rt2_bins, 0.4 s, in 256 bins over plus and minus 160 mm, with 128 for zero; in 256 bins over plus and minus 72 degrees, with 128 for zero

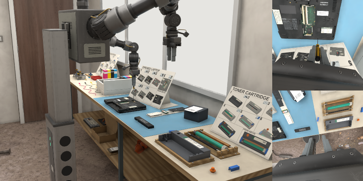R 449 -291 1242, 0 0 -100, -1 -100 0, 30. L 568 367 957, 0 0 -100, 24 97 0, 14. Base. Camera -498 -1609 1457, 47 85 -24, 88 -48 0

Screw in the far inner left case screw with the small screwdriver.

0 128 128 128 128 128 128 186 128 129 125 128 128 130 255 128 128 128
